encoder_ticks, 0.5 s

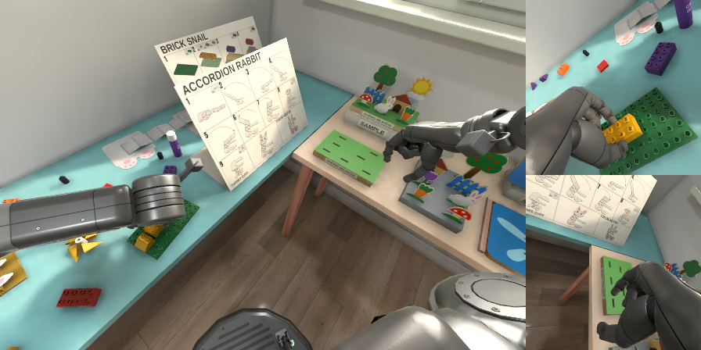R joints 45 139 -52 135 113 -26 6, 300 -439 933, 0 1 -100, 100 0 0, 28, tips 15 17 124, 15 76 125, 6 44 74, -10 40 66, -21 39 60. L joints 88 24 -96 116 49 -110 130, 447 89 780, 0 0 -100, -77 -64 0, 15, tips 16 -26 124, 16 -67 125, 6 -45 63, -10 -43 56, -22 -42 51. Torso joints 192. Base. Camera 141 -34 1269, 56 -28 -78, -38 -92 6
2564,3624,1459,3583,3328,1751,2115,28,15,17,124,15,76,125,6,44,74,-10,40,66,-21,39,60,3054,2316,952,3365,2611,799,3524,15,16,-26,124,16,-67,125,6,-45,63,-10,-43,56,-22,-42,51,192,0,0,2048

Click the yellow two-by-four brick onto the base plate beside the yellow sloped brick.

2565,3624,1460,3582,3330,1750,2114,28,16,17,124,15,77,125,6,44,74,-10,40,66,-21,39,60,3092,2318,893,3376,2630,843,3553,0,16,-42,120,18,-51,120,6,-44,64,-10,-43,56,-21,-41,51,191,0,0,2048
